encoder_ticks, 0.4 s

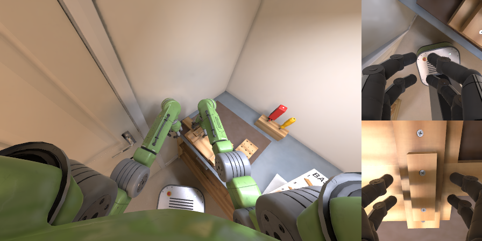R joints -14 -8 76 23 36 -111 4, 517 -90 61, -1 0 -100, 70 71 -1, 79, tips 18 -48 146, 18 48 147, -18 48 147, -18 -48 147. L joints -17 -34 96 36 42 -123 135, 445 87 120, 0 0 -100, -25 -97 0, 14, tips 18 15 147, 18 -15 147, -18 -15 147, -18 15 147. Torso joints 809. Base. Camera 103 7 793, 55 5 -83, 10 -100 0
1890,1951,2909,2314,2453,791,2099,79,18,-48,146,18,48,147,-18,48,147,-18,-48,147,1852,1663,3144,2462,2527,653,3588,14,18,15,147,18,-15,147,-18,-15,147,-18,15,147,809,0,0,2048

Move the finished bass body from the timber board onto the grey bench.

1890,1958,2876,2316,2435,826,2081,80,18,-48,146,18,48,147,-18,48,147,-18,-48,147,1852,1663,3144,2462,2527,653,3589,14,18,15,147,18,-15,147,-18,-15,147,-18,15,147,809,0,0,2048
